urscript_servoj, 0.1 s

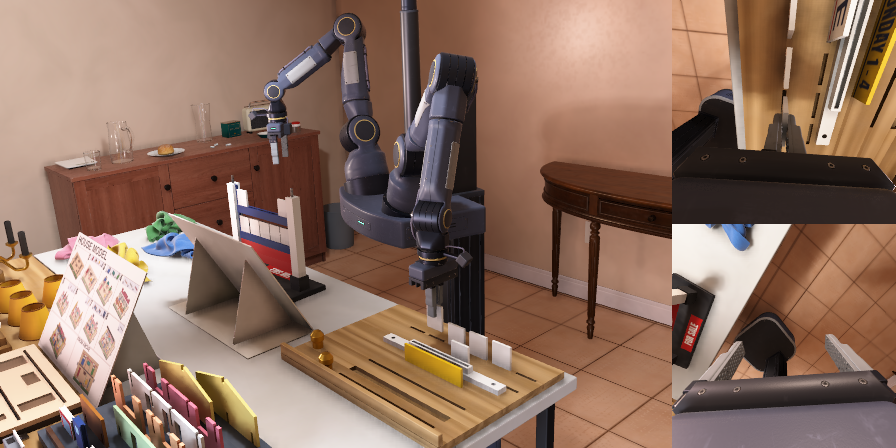R joints 3 -6 -30 119 -24 56 10, 269 -411 298, 0 0 -100, -52 -85 0, 110. L joints 77 30 11 114 144 -22 72, 197 524 85, 0 0 -100, 95 30 0, 5. Torso joints 586. Base. Camera 865 1778 737, -32 -90 -29, -93 35 -7
servoj([0.0608, -0.0990, -0.5186, 2.0849, -0.4122, 0.9822, 0.1736]) # right
rq_move(0) # right
servoj([1.3362, 0.5178, 0.1968, 1.9852, 2.5051, -0.3851, 1.2548]) # left
rq_move(243) # left
set_torso([0.586])
set_base([0.000, 0.000, 0.0000])

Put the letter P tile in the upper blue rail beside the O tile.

servoj([1.2920, 0.4030, 0.2301, 2.0566, 2.5405, -0.4433, 1.2931]) # left
rq_move(255) # left
set_base([0.000, 0.000, 0.0003])
